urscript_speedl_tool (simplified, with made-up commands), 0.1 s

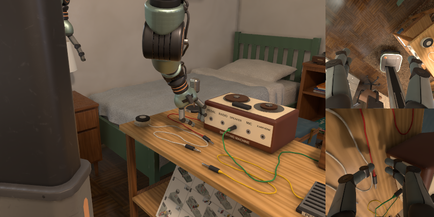R 127 420 1026, 42 89 20, 80 -46 38, 23, tips 0 -21 145, 12 19 146, -12 20 147. L -400 200 1176, 0 100 0, 99 0 -14, 126, tips 0 75 145, 12 -74 147, -12 -74 147. Base. Camera 476, 0 34 94, 100 1 0

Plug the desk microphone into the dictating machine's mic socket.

right: speedl(in_tool([0.006, -0.018, 0.078, -0.04, -0.02, -0.01]), a=5)
right: rq_move(209)
right: set_thumb([0.000, 0.000, 0.000])
right: set_index([0.000, 0.000, 0.000])
right: set_middle([0.000, 0.000, 0.000])
left: speedl(in_tool([0.000, 0.000, 0.000, 0.00, 0.00, 0.00]), a=5)
left: rq_move(0)
left: set_thumb([0.000, 0.000, 0.000])
left: set_index([0.000, 0.000, 0.000])
left: set_middle([0.000, 0.000, 0.000])
set_base([0.000, 0.000, 0.00])
